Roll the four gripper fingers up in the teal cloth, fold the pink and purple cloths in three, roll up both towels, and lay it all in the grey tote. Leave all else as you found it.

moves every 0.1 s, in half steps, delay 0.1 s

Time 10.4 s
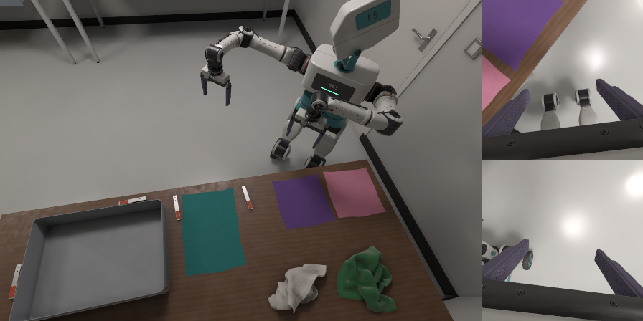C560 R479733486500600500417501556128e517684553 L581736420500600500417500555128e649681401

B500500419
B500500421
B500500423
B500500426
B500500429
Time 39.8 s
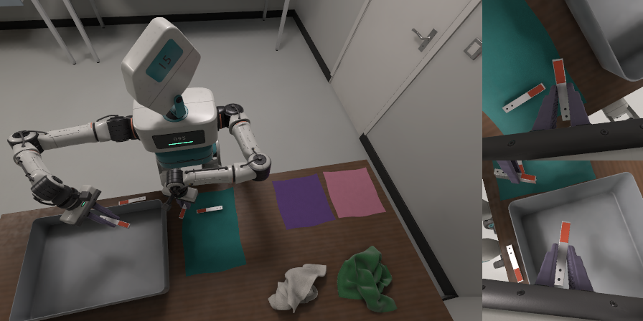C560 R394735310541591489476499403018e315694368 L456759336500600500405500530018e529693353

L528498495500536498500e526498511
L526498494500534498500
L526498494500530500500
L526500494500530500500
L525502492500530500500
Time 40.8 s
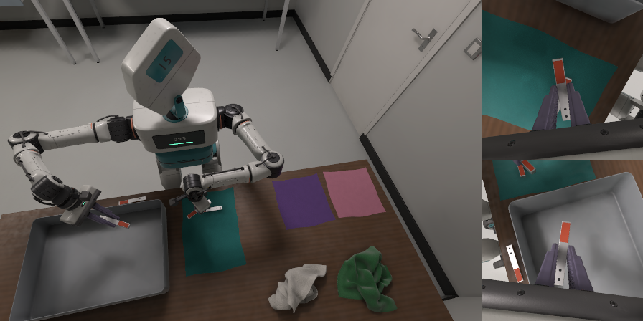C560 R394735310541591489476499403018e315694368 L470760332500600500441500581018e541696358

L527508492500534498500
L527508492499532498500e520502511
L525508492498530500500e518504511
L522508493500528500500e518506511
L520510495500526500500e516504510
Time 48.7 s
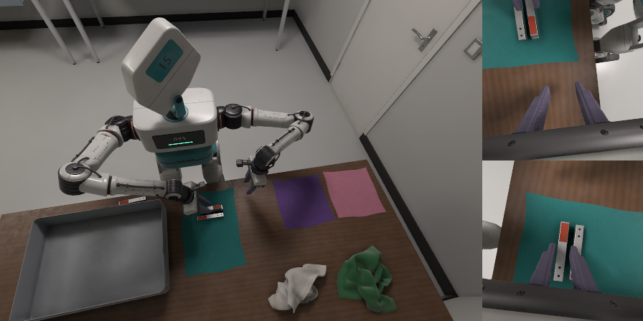C560 R479762337542590507517500401028e379677328 L522753359483598496480500598049e580703417

R477464500500500502500
R464464505499498504500e467478514
R447464513499498504500e454476519
R435466519500498506503e443478523
R424468524500496508500
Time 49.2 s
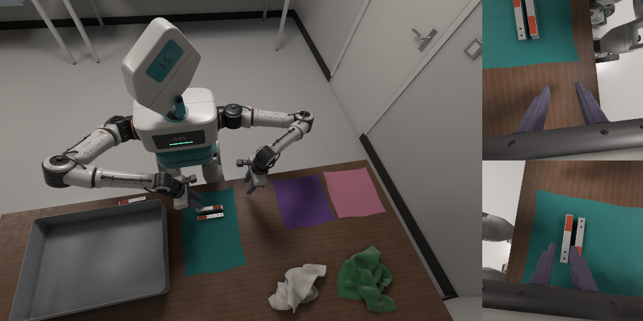C560 R467752339539592507518500402028e368671333 L522753359483598496480500598049e580703418

R417470527498496510504
R411472527498496510500
R409476526500496508500e422496538
R410484521500496508500e424504541
R413492517498496508500e428514540
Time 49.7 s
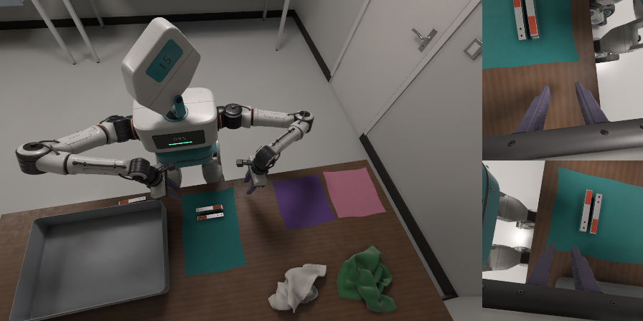C560 R443745346533594506521499402032e347670342 L522753359483598496480500598049e580703418

R417498512498496508500e430524540
R420502507e434530541
R418504504500498506500e433536545
R415506503499496506500e435542552
R417508502499496506500
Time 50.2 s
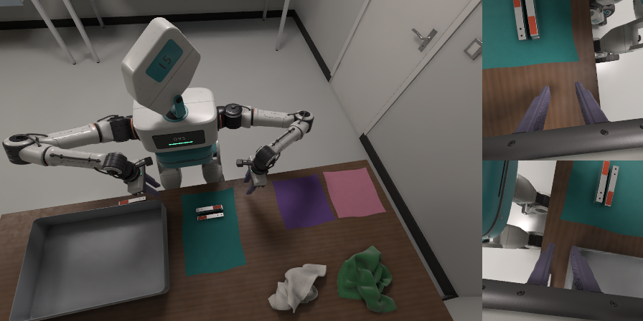C560 R420745348528596506524498403032e327680356 L522753359483598496480500598049e580703418

R422508499499498506500
R427508496
R433510495
R442516494
R449524491
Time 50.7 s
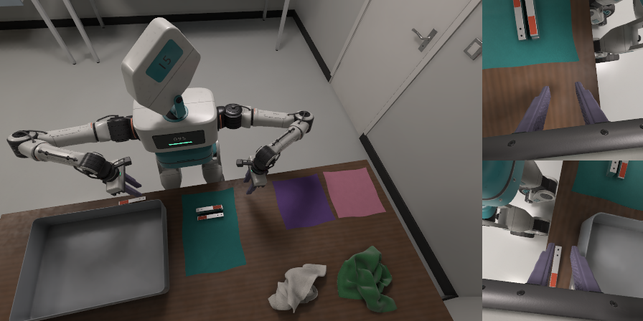C560 R401748347527596505525498403032e314695370 L522753359483598496480500598049e580703418

R453534490
R457540491
R463546493
R468546494
R480530497500500502500
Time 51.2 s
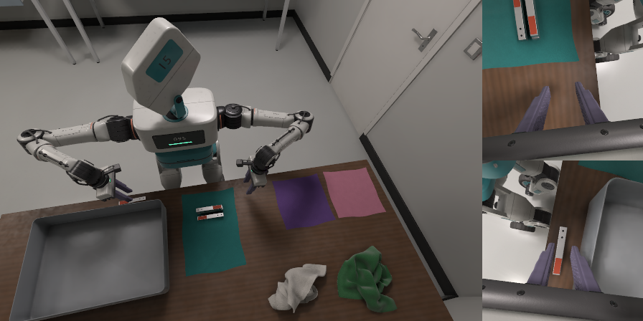C560 R390759345526596505525499403032e309707381 L522753359483598496480500598049e580703418

hold
hold
hold
R502518500
R503534503
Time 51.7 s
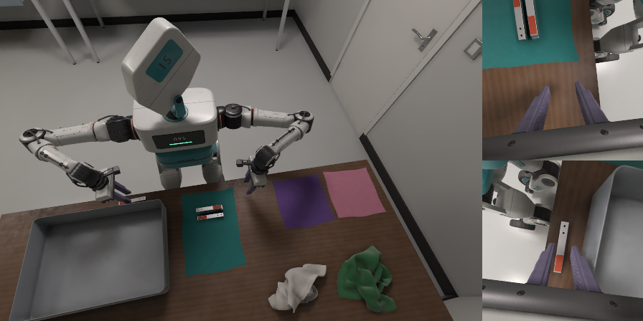C560 R390762345526597505525498403032e309708381 L522753359483598496480500598049e580703418

R503538503
R503532503500502500500
R503528503
R504524501
R502520500
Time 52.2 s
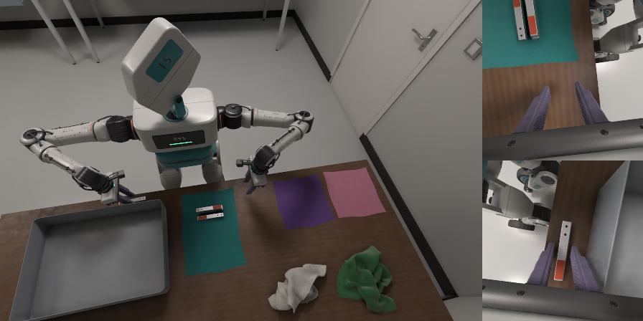C560 R391771346526597505524499403032e309708382 L522753359483599496480500598049e580703417

R500516500
R502510500
hold
R500500500
hold
R498500500500500500485
hold
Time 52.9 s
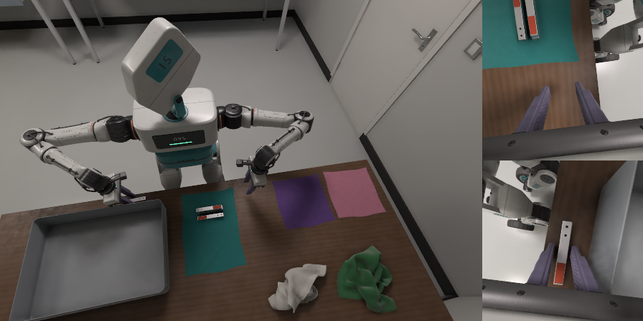C560 R391773346526597505524499403032e309708382 L522753359483598496480500598049e580703417

R500500500
hold
hold
hold
R500500500500500500491
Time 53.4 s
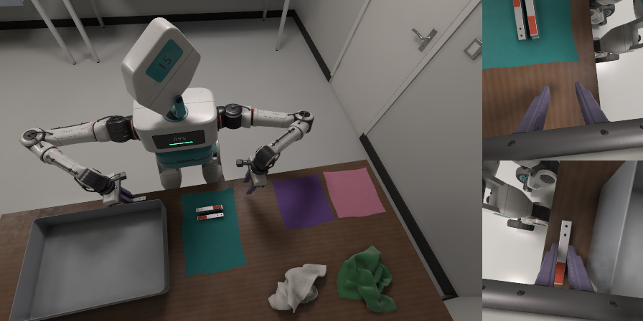C560 R391773346526597505524499403018e309708382 L522753359483598496480500598049e580703418

hold
hold
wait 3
R502478500
R502458500
R506452501
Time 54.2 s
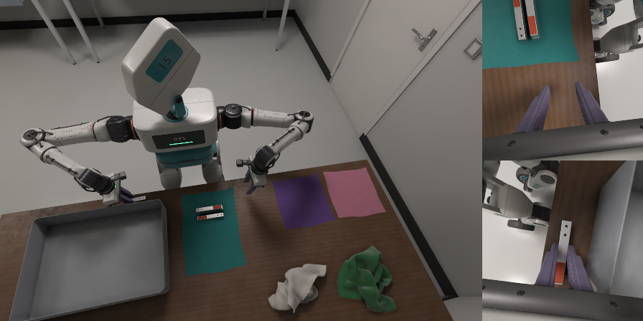C560 R391770346526597505524499403018e309708381 L522753359483599496480500598049e580703417

R508454502
R510456501
R514458501
R530456505
R548456508
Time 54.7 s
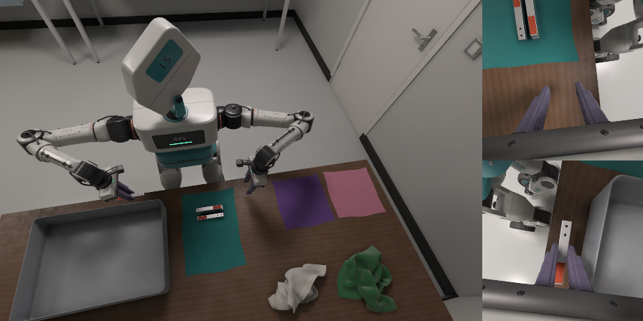C560 R394758347525597505524499403018e311703375 L522753359483599496480500598049e580703417

R572456510e538424431
R590458512
R596468512
R598478510500502498500
R594490503e583432434
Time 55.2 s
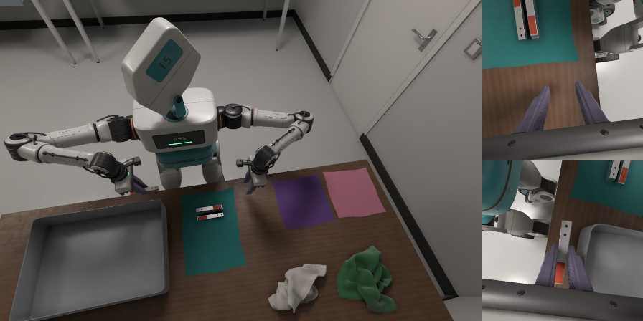C560 R416747350524597505524499403018e327680354 L522753359483599496480500598049e580703417

R592500496e585446443
R590504486501502496500e587460448
R592506478e591470451
R592508472500502498500e592480453
R591510467500504498500e591488459 L500500500
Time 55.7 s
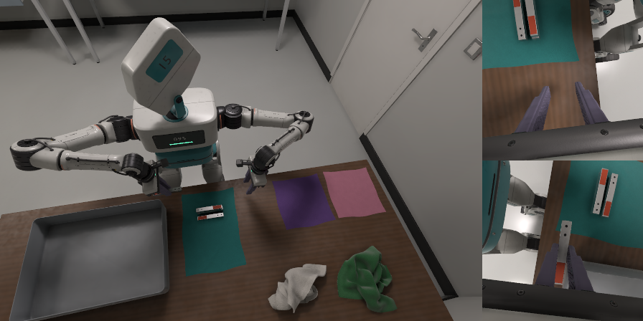C560 R441748347524597506523500403018e353669340 L522753359483599496480500598049e580703417

R584512468e583496467
R578514468e575502473
R574516467499504498500
R570518466
R568522466499504498500
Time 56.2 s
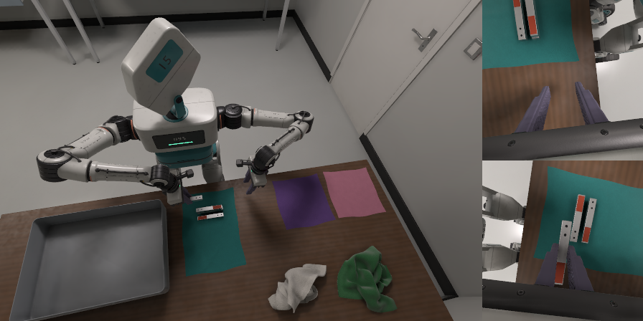C560 R463751339525597505520500402018e375669332 L522753359483599496480500598049e580703417

R567526465
R562530468498502500500e563516489
R553530470498504500500
R539528477
R525526484
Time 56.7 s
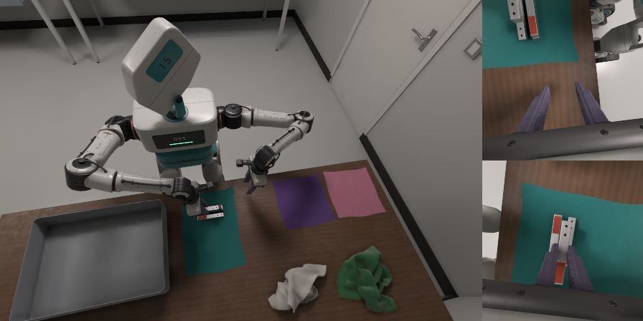C560 R479759331525597504517500402018e391675329 L522753359483599496480500598049e580703417

R513522491
R502520499
R500520500
R500518500498500500500
R500516500
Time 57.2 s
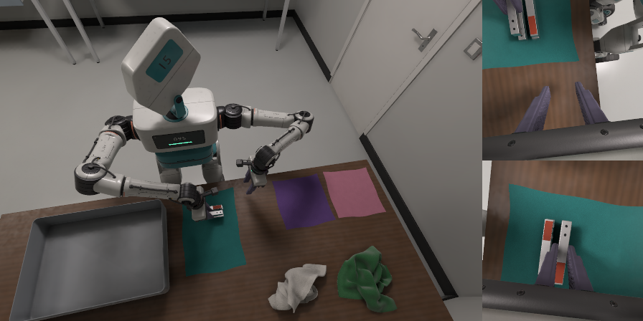C560 R482765329525597504517499401018e393678328 L522753359483599496480500598049e580703417

R498516500
R500516500
R500512500
R500506500
hold
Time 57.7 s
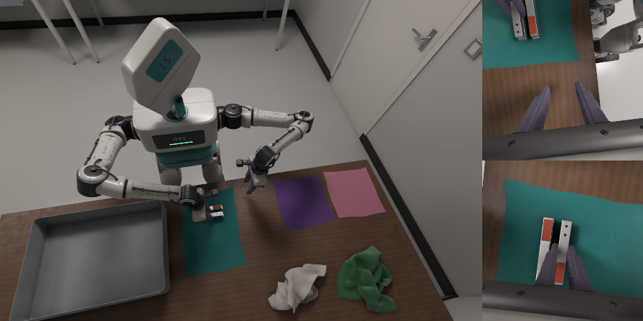C560 R482769329526597503517499401018e393680327 L522753359483598496480500598049e580703417

hold
hold
R500502500500500500510
R500500500500500500505e501494502
R498500500
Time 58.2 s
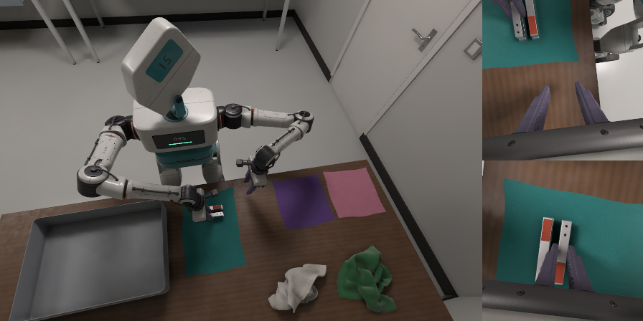C560 R482769329526597503517499401018e393679327 L522753359483599496480500598049e580703417

hold
R500500500
hold
hold
hold
hold
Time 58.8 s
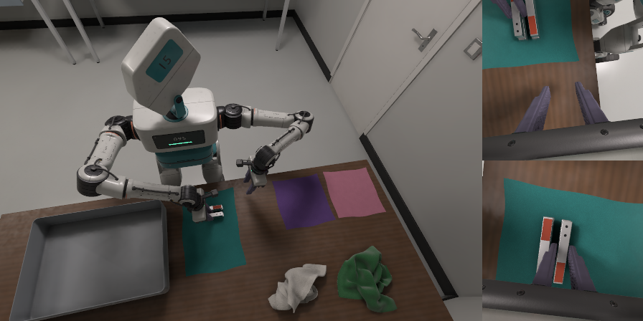C560 R481769329526597503517499401023e393679327 L522753359483598496480500598049e580703417

hold
R500488500
R500476500
R500476500
R500482500500500500521
R499488506502500500500
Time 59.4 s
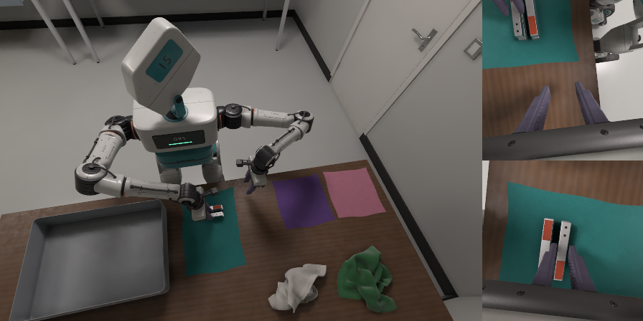C560 R482764329526597503517499401023e392677328 L522753359483598496480500598049e580703417

R498492510504500501540
R497496514504500501537
R496500516502500500518
R497504514
R498510510
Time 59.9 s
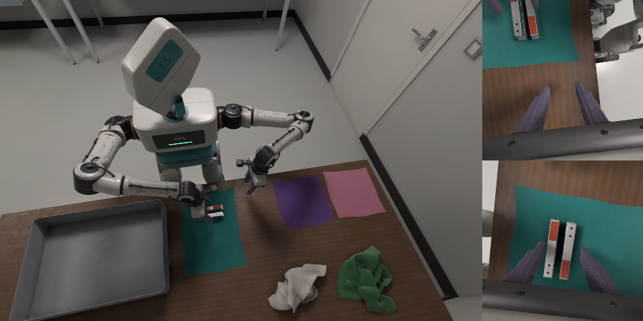C560 R481764332525597505517501401068e392677328 L522753359483598496480500598049e580703417

R499516504
R500520502e506502500
R500522500
R500522500
R500526500
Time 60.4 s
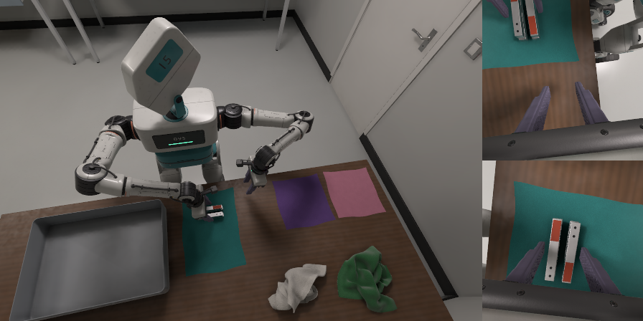C560 R480769333525597505517501401068e393678328 L522753359483598496480500598049e580703417

R500526500
R500516500
R500506500
hold
hold
R500500500500500500484
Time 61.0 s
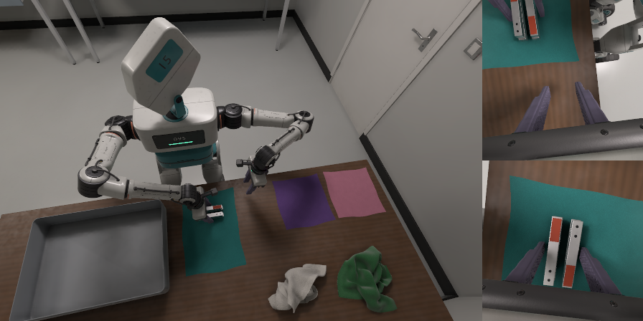C560 R480773333525597505517501401068e393680327 L522753359483598496480500598049e580703417

hold
hold
hold
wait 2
R500500500500500500491
hold
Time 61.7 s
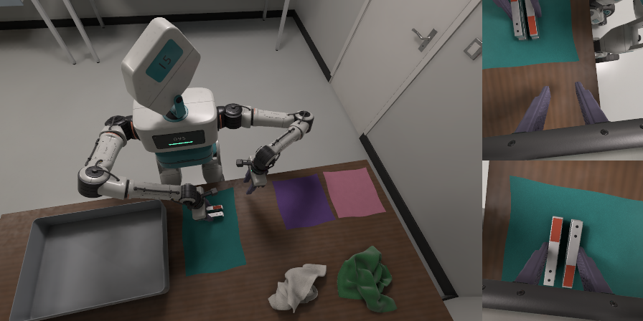C560 R480773333525597505517501401043e393680327 L522753359483598496480500598049e580703418

R500500500500500500494
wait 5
R500500500500500500497
hold
hold
hold
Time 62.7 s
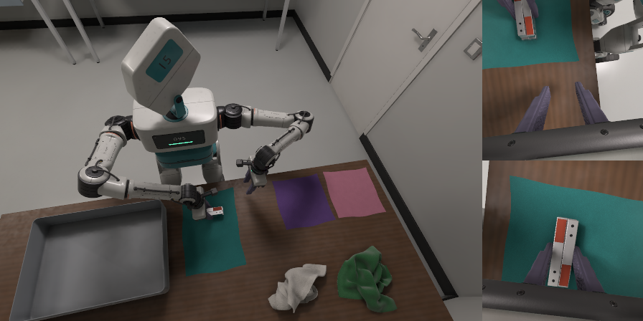C560 R480773333525597505517501401037e393680327 L522753359483598496480500598049e580703417

hold
hold
R500500500500500500494
hold
hold
hold
R500500500500500500504
hold
hold
hold
hold
hold
hold
hold
hold
hold
hold
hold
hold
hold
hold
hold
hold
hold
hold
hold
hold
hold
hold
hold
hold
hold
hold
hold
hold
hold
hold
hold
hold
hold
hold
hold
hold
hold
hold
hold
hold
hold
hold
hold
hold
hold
R500500500500500500490
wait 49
R500498498
R501494494
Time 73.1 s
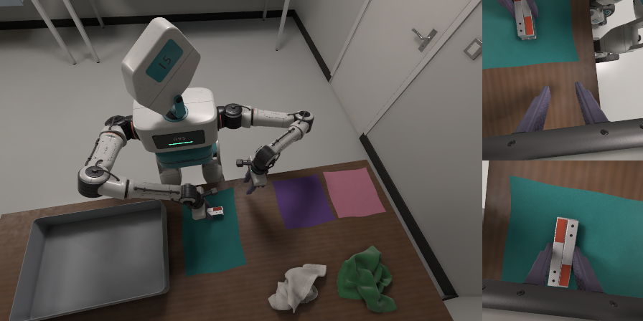C560 R480773333525597505517501401036e394680327 L522753359483598496480500598049e580703417

R502494490
R503496488
R503500488
R502500490
R501500494
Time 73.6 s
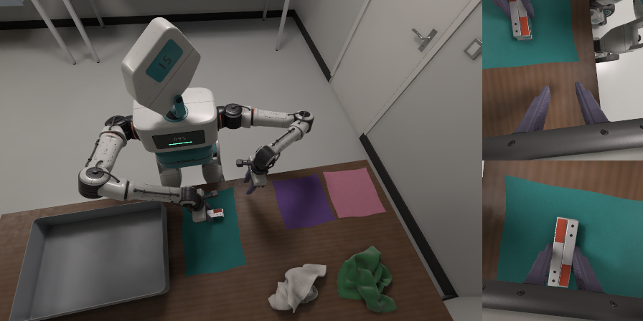C560 R481773330525597505517501401036e394681327 L522753358483598496480500598049e580703417

hold
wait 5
R500498500500500500516
hold
hold
hold
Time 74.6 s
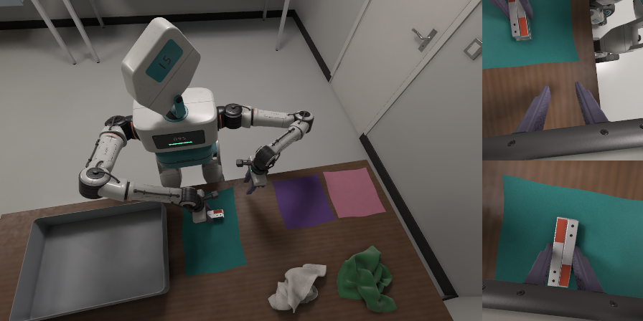C560 R481772330525597505517501401049e394681327 L522753359483598496480500598049e580703417

hold
hold
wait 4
R498474500 L498500500
R494450499e485474509 L494500499
R490450498e483472510 L488500497
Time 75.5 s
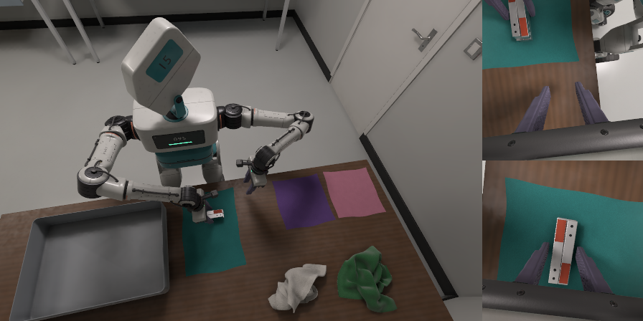C560 R481767330525597505517501401052e392679327 L521753358483598496480500598049e580703417

R485462500500500500495e484480506 L482500498500500500497
R470476513498498508500e485476509 L469504498501500496500
R451486531498498516486e490468514 L454510501502500490500
R431492551496498524500 L437518503504500484500
R420494564493496527496 L425524502503500480500e466480388
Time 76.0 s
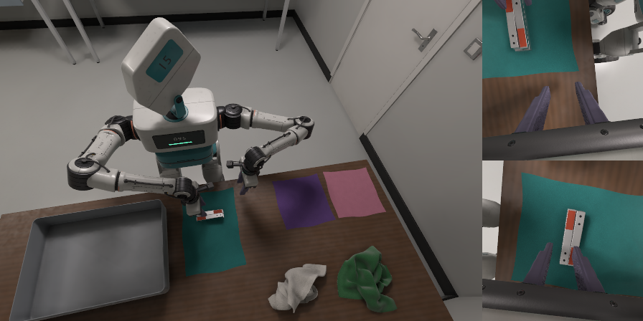C560 R470761336515599503518500402038e388670331 L511755358490599498480500598046e577701403

R428496564494496525500 L429528503502500482488e457482392
R445500556497498522500 L442532502503500488500e456494413
R469512542 L457536497e471504445
R489528528501498504500 L472540495500500500500
R497546520 L483544496
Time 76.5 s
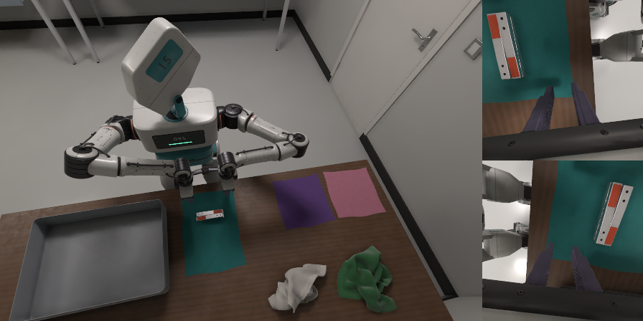C560 R457763349500600499521499402034e391664335 L497765358500600500479500598034e568700382

R499556512 L488544497
R499538506 L494528499
hold
hold
L500500500
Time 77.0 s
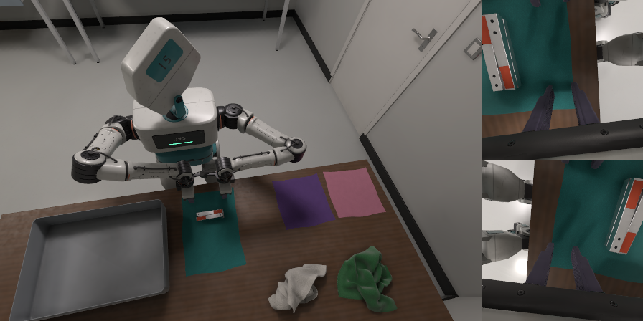C560 R457771351500600500521500402034e394667333 L495771358500600500480500598034e567703380

R500500500 L500502500
R500508500 L500508502
R500514502 L500514502
R500516502e508500502 L500516500
R500514500 L500512500
R500510500 L500508500
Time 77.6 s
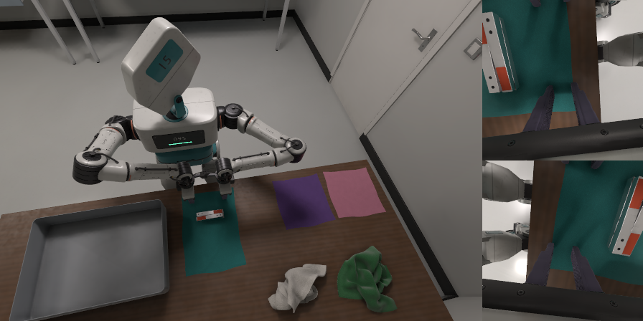C560 R457774351500600500521500402034e395668333 L495774358500600500480500598034e567705380

R500506500 L500506500
R500506500 L500508500
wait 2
R500506500500500500495 L500506500500500500495
R500504500500500500490 L500506500500500500490
hold
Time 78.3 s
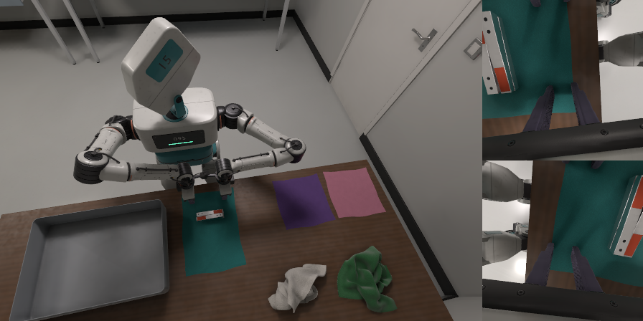C560 R457774351500600500521500402034e395668333 L495774358500600500480500598030e567705380

R500504498
hold
hold
hold
R500504498500500500492 L502504499500500500493
